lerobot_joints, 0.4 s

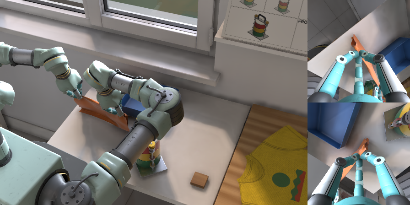R joints 97 12 -96 100 -133 101 55, 521 10 122, 30 0 -95, -95 -4 -30, 2, tips 0 -5 148, 9 7 148, -8 7 149. L joints 94 44 -92 114 -135 102 42, 521 197 120, 30 1 -95, 95 4 30, 0, tips 0 9 149, 4 -4 149, -7 -4 148. Torso joints 265. Base. Camera -309 -677 1205, 60 38 -70, 50 -86 -4
{"right_j1.pos": 97.2, "right_j2.pos": 12.4, "right_j3.pos": -95.7, "right_j4.pos": 100.0, "right_j5.pos": -132.8, "right_j6.pos": 101.3, "right_j7.pos": 54.9, "right_grip.pos": 2, "right_thumb_x.pos": 0.0, "right_thumb_y.pos": -5.3, "right_thumb_z.pos": 148.2, "right_index_x.pos": 9.1, "right_index_y.pos": 6.6, "right_index_z.pos": 148.1, "right_middle_x.pos": -8.4, "right_middle_y.pos": 6.8, "right_middle_z.pos": 148.7, "left_j1.pos": 93.9, "left_j2.pos": 43.5, "left_j3.pos": -91.8, "left_j4.pos": 114.2, "left_j5.pos": -135.4, "left_j6.pos": 101.8, "left_j7.pos": 42.2, "left_grip.pos": 0, "left_thumb_x.pos": 0.0, "left_thumb_y.pos": 9.2, "left_thumb_z.pos": 148.6, "left_index_x.pos": 4.4, "left_index_y.pos": -4.3, "left_index_z.pos": 148.7, "left_middle_x.pos": -6.5, "left_middle_y.pos": -3.8, "left_middle_z.pos": 148.4, "t1.pos": 264.8, "forward.pos": 0.0, "left.pos": 0.0, "turn_left.pos": 0.0}

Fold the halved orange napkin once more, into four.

{"right_j1.pos": 93.2, "right_j2.pos": 13.1, "right_j3.pos": -101.5, "right_j4.pos": 115.8, "right_j5.pos": -147.8, "right_j6.pos": 102.0, "right_j7.pos": 71.4, "right_grip.pos": 14, "right_thumb_x.pos": 0.0, "right_thumb_y.pos": 16.0, "right_thumb_z.pos": 135.3, "right_index_x.pos": -14.5, "right_index_y.pos": -8.8, "right_index_z.pos": 130.3, "right_middle_x.pos": 18.1, "right_middle_y.pos": -10.7, "right_middle_z.pos": 129.5, "left_j1.pos": 87.5, "left_j2.pos": 46.4, "left_j3.pos": -95.9, "left_j4.pos": 130.6, "left_j5.pos": -152.8, "left_j6.pos": 101.6, "left_j7.pos": 58.1, "left_grip.pos": 17, "left_thumb_x.pos": 0.0, "left_thumb_y.pos": -13.7, "left_thumb_z.pos": 135.5, "left_index_x.pos": -21.1, "left_index_y.pos": 12.6, "left_index_z.pos": 128.7, "left_middle_x.pos": 19.2, "left_middle_y.pos": 11.6, "left_middle_z.pos": 128.7, "t1.pos": 264.8, "forward.pos": 0.0, "left.pos": 0.0, "turn_left.pos": 0.0}
